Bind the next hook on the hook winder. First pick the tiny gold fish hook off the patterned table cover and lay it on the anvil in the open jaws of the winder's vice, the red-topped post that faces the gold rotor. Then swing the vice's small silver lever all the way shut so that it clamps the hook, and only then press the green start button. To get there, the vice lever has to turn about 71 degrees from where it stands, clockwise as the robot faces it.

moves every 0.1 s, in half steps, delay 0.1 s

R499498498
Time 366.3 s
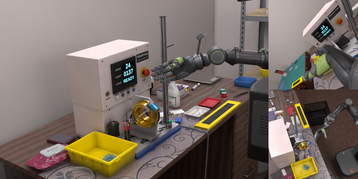C518 R522592581417511445451533581084t516498613i525600610m507602614r489602610l471598591e648593569

Ri499500500m500499500
Ri497500500m499483499r499492502l500498501
Ri494500500m499459487r498467499l501481506
Rm499451466r499446480l502457498
Ri495500499m500467462r500454457l503449477
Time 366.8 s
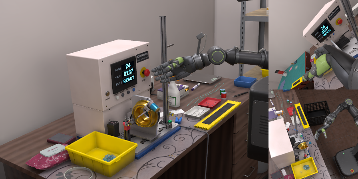C518 R522592581417511445451534581073t516498613i521600610m506574609r487582612l471587595e648593569

Ri498500500m500486472r501476456l503464464
Ri498500500m501497487r501496471l502486470
Ri499500500m501498494l500500485
Rm501499495r500501496l500501494
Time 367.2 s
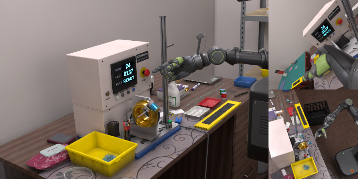C518 R522592581417511445451533581061t516498613i518600609m506550575r488546566l474543562e648593569

R501506497500502496500t500506500i499495502m500500497
R504514498502508490500t500510498i499492501r500500499l500500498
R506526499503516483500t500512494i500490496
R509536500503522479500t501511488i501490491
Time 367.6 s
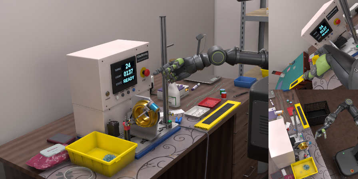C518 R523594581416515448456535583050t516505613i517593610m506550571r488546564l474544558e648593569

R510542502503526474500t502512486i502490488
R510544502503528471500t502511489i502491491
R508544503503528471500t501511494i502490495
R508544503503526471500t500510497i501491498
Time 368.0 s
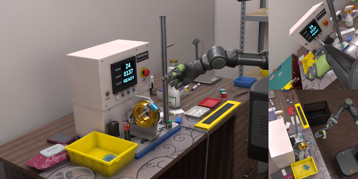C518 R525603583412532465478540589029t518520599i519580599m506550571r488546564l474544558e648592570

R509546504503526471500t500511499i501490499
R510546502503528471500t500502499i500498499
R510544502503528471500t501505498i501495498m500500498r500500498l500500498
R508544503503526471500t500498500i500497500m500501500r499500500l501500500
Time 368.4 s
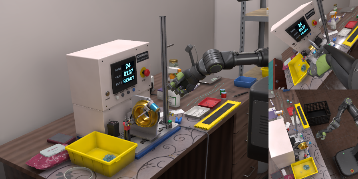C518 R527613584415550482504539592016t518529597i520572597m506550571r488546564l474544558e643586571

R506544504503526470500t500501500m500500501r500500501l500500501
R508544503503528470500t500501501m500500501r500500501l500500501
R508544503503528471500t500503500
R508546503503528471500t501503499i501496499m500500499r500500499
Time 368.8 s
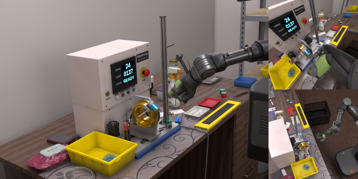C518 R529622585425566498529535589013t519530597i521569597m506550571r488546564l474544558e633576572

R506546504503526471500t501509496i502491497m500500497r500500498l500500498
R506544504503526471500t500501500i500499500m501500500r500500499l500500499
R508544503503526471500i499503501m500500501r500500501l500500501
R508544503503526471500l500500501
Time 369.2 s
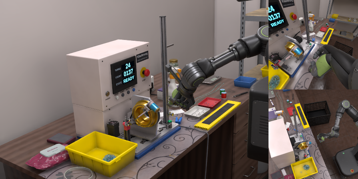C518 R531631587439578511549526584005t519535595i522563596m506550569r488546562l474544557e619568572

R506546504503528471500r500500501
R506546504503528471500e425512493
R505538502503524476500e439526499
R505530502502518481500e458534506
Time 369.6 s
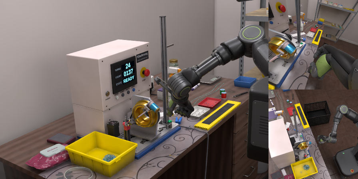C518 R533642588462589524569511571011t519532597i521568597m506550571r488546564l474544558e603567570

R503518501501510488500e476528505
R502508499
hold
hold
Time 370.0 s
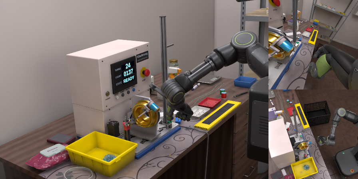C518 R534646589470591527574505567011t519532597i521568597m506550571r488546564l474544558e597572571

hold
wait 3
R500496496
hold
hold
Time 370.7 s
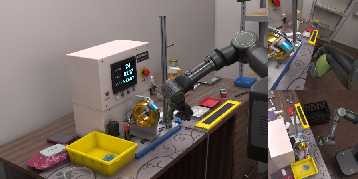C518 R534645589469591527574505567011t519532597i521568597m506550571r488546564l474544558e597572571

hold
R498516496496500493500
R496538497494500488500
R495562498491500478500e458534497
R493578499488500472500e448548495
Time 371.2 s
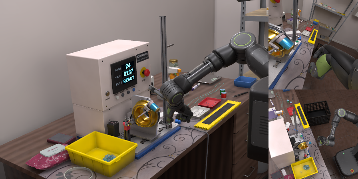C518 R534649589473593525575504567011t519532597i521568597m506550571r488546564l474544558e595573570

R495588498485498470500
R495590498486498471500
R495582498486498473500
R494574496489498474500
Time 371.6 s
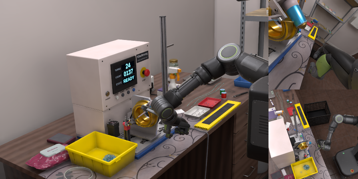C518 R533666589493599515574495567011t519532597i521568597m506550571r488546564l474544558e584584568

R495556498490498480500
R496538497494500488500
R499520498
R501506497499500498500e498516501
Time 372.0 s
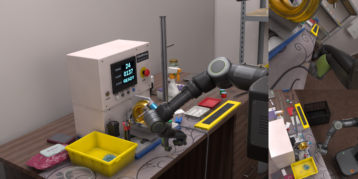C518 R532679588507599508573489568011t519532597i521568597m506550571r488546564l474544558e575594563

Re507506505
hold
hold
hold
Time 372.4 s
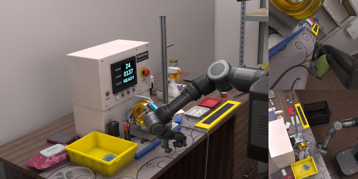C518 R532680588508599507572489568011t519532597i521568597m506550571r488546564l474544558e575596564

R496508502
R496520506
R496526506502502499500
R497522504
R497516499
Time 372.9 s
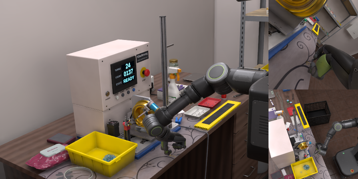C518 R532683590509599507573489568011t519532597i521568597m506550571r488546564l474544558e574598562

R499512498
hold
hold
hold
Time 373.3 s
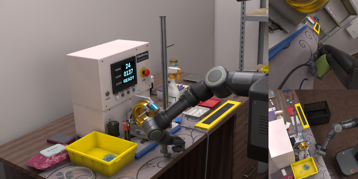C518 R531686590509599508573488567011t519532597i521568597m506550571r488546564l474544558e573601561

Ri501498501
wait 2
Ri501498500
Ri501498500
hold
Ri501498500
hold
Ri501498500
Ri501498500
hold
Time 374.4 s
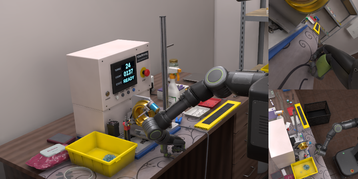C518 R531686590509599508573488567008t519532597i523563598m506550571r488546564l474544558e573601561

Ri501498500
Ri501498500
R501504497
R501514497i500498500
R501516497
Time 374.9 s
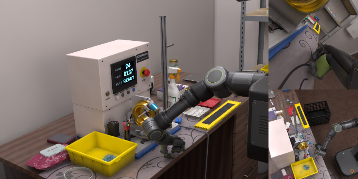C518 R531687590509599508573488567007t519532597i525561598m506550571r488546564l474544558e573601561

hold
Ri500498500
hold
hold
Ri500498500
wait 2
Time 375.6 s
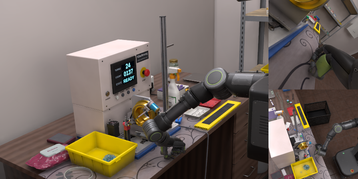C518 R531688590508599508573489567004t519533596i524557598m506550571r488546564l474544558e572602560

Ri500498500
hold
hold
Ri500498500
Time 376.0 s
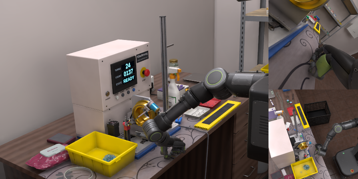C518 R531688590508599508573489567003t519533596i524555598m506550571r488546564l474544558e572602561

hold
hold
Ri500498500
hold
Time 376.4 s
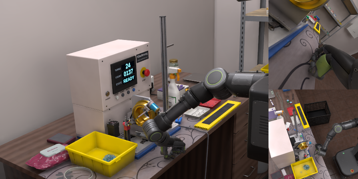C518 R531688590508599508573489567003t519533596i525554599m506550571r488546564l474544558e572602561

Rt500501500
R500504500t500501500
Rt500501500
Rt500499500i499498500
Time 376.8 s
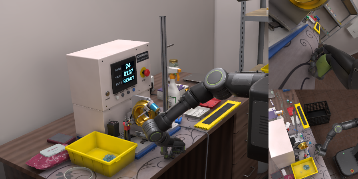C518 R531688590508599508573489567002t519534596i525554599m506550571r488546564l474544558e572602560

hold
hold
hold
Rt501501500
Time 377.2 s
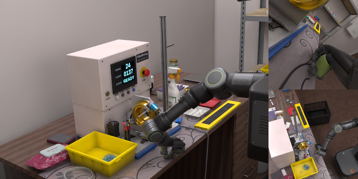C518 R531688590508599508573488567003t518533596i524553599m506550571r488546564l474544558e572602560

Ri500498500
hold
R502506499
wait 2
R501498497
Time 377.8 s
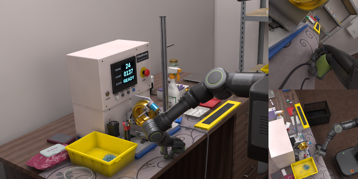C518 R531688590508599508573488567002t518533596i524553600m506550571r488546564l474544558e572602560

R500488496
R500480496
R501478497i499498500
R501484497
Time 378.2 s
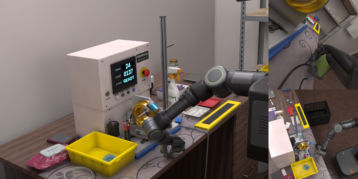C518 R531686590508599508573488567002t519533596i524553600m506550571r488546564l474544558e573600561

hold
Ri500498500
hold
hold
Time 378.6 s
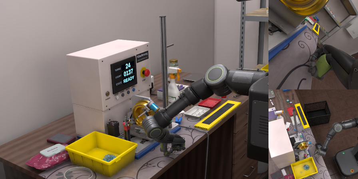C518 R531684590508599508573488567001t519533596i524552601m506550571r488546564l474544558e573599561

R494492496503492501500
R486482494504484503500
R478470491507474505500
R472464489510468506500e507466505
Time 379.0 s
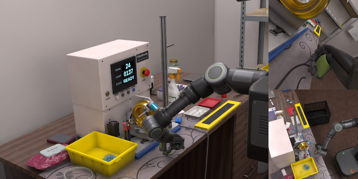C518 R529682589507599510568488572001t519533596i524552602m506550571r488546564l474544558e573597561

R471462488512464505500e506466504
R469460487511462504500e505466502
R468458485511462504500e504462498
R468456485510464502500e506466499
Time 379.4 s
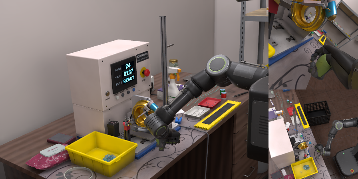C518 R523675587500598518548484586001t519533596i524552602m506550571r488546564l474544558e574590562

R468456485510464502500
R466454486507464501500
R464454487507462501500
R462452488507462501500
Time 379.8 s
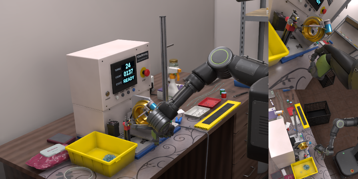C518 R516666585493597523524479595001t519533596i524552602m506550571r488546564l474544558e575583562

R464450491508462498500
R462448495508462498500
R462448499505462497500
R461448502505462497500e521474505
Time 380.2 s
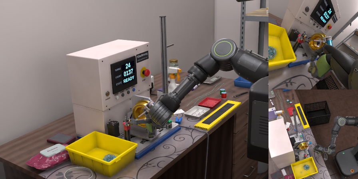C518 R509657584488596526501474597001t519533596i524552602m506550571r488546564l474544558e577576561

R462448506504462496500e524478508
R462450510504462496500
R465454515504462496500
R467458519504462496500
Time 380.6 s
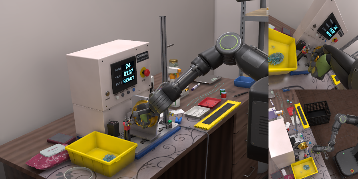C518 R500646586484596525472471592001t519533596i524552602m506550571r488546564l474544558e582571562

R472466523503462496500
R473472527503462496500
R478480531503462496500
R479486533503462496500
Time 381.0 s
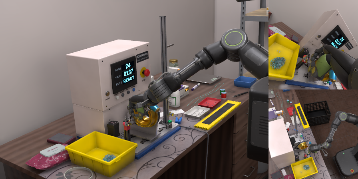C518 R493640591481596522447471580001t519533596i524552602m506550571r488546564l474544558e587568564

R485492532504466498500
R489496530504470498500
R493500526502476499500
R496502518502482499500
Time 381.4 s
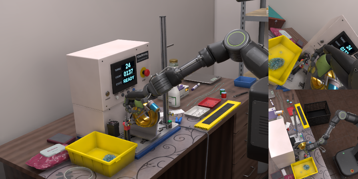C518 R491638597478596520431471566001t519533596i524552602m506550571r488546564l474544558e590570566

R499502507502490499500
hold
hold
hold
hold
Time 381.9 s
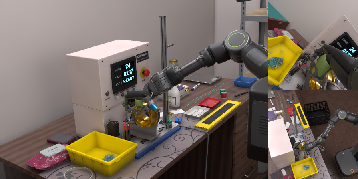C518 R490639600477596519426471560001t519533596i524552602m506550571r488546564l474544558e591571567

R498516501496500497500
R496534504495500494500
R496542506494500492500
R497538504495500494500
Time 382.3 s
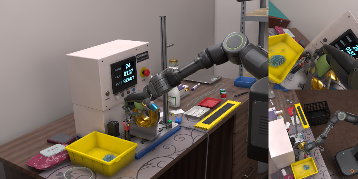C518 R490642600479596517425473561001t519533596i524552602m506550571r488546564l474544558e589572567

R500528500
R501520497499500498500e496516504
R501512497
R501506497
